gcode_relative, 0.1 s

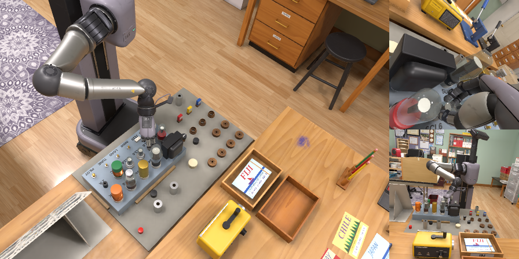R 414 -326 107, 1 1 -100, 51 -86 0, 13, tips 13 26 105, 21 50 106, 6 51 105, -8 36 46. Base. Camera 733 -843 1089, -17 54 -82, 89 44 11

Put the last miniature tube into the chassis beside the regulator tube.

G91 G1 X-0.2 Y0.1 Z-1.8 A0.0 B0.0 C0.0 S0.0
M100 (thumb) -2.0 -13.0 5.0
M100 (index) 1.0 8.0 3.0
M100 (middle) 1.0 6.0 3.0
